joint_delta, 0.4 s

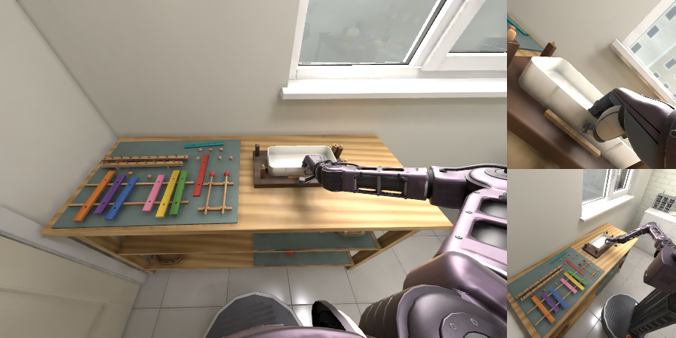R joints 85 73 -115 116 9 -51 97, 513 -315 67, 32 -6 -94, 93 -18 33, 0, tips 12 33 104, 19 46 106, 5 46 106, -8 36 47, -19 35 42. Torso joints 611. Base. Head -13 47. Camera 128 -21 552, 66 -15 -73, -22 -97 0

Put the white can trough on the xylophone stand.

R499500500500498500502527t500486501i500512499m500513499r500499504l500499503 B500500500 E500500
